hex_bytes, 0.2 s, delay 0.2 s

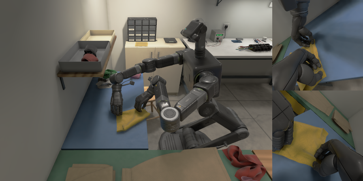R -106 724 846, 0 100 -2, 7 -2 -100, 11, tips 16 37 122, 21 62 124, 4 64 124, -12 62 121, -27 64 109. L 33 724 888, -2 100 0, 95 2 30, 11, tips 16 -36 122, 21 -61 124, 4 -63 124, -12 -60 122, -27 -63 109. Base. Camera 1538, 0 55 84, 100 0 0

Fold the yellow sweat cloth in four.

7F8816801800800800F3680280E7FB8007EE8008007F08028007E88008067F28008007F57F9800800800F7780080080080081280280080E7FB80080C8007FE816800800800800
